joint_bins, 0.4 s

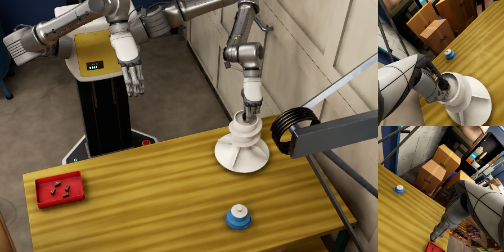R joints 118 39 -58 67 -101 102 -127, 614 12 527, 0 0 -100, 100 0 0, 104, tips 9 -10 133, 25 112 135, 7 113 135, -11 113 131. L joints 108 101 -112 122 83 -42 33, 584 434 220, -1 0 -100, -97 23 0, 22, tips 14 -24 134, 17 -76 135, 7 -48 71, -11 -45 63. Torso joints 631. Base. Camera 1824 -238 1544, -67 24 -70, 33 95 1

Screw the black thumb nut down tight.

128 128 128 128 128 128 128 255 128 128 128 128 128 128 128 128 128 128 128 128 137 112 134 111 167 87 109 59 128 128 128 128 128 128 128 128 132 128 129 132 128 128 128 128
